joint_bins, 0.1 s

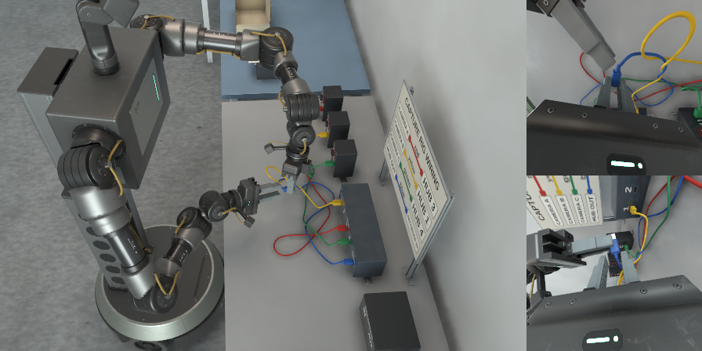R joints 22 26 -75 118 36 -35 -81, 491 -11 927, 82 54 -20, -7 -25 -97, 25. L joints 87 8 -96 80 -70 6 148, 537 2 930, -6 -25 -97, 26 93 -25, 13. Torso joints 774. Base. Camera 567 -928 2139, -8 62 -78, 99 13 0

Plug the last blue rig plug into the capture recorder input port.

130 126 128 123 125 129 131 57 128 128 128 128 128 128 128 0 128 128 128 128
